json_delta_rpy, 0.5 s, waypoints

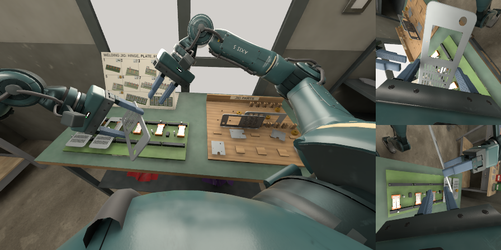R 446 -89 263, 0 67 -74, 14 73 67, 27. L 416 8 216, 0 -69 -73, -6 73 -68, 85. Base. Head -25 46. Camera 102 -34 482, 63 -30 -72, -43 -91 0

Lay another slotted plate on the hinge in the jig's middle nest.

{"right": {"position": {"x": -27.3, "y": -134.8, "z": -33.8}, "rotation": {"roll": -14.8, "pitch": 15.0, "yaw": -26.5}}, "left": {"position": {"x": 45.5, "y": 13.4, "z": -41.0}, "rotation": {"roll": 22.1, "pitch": 21.1, "yaw": 43.5}, "grip": 0.68}, "base": {"forward": 0.0, "left": 0.1, "turn_left": 0.0}}
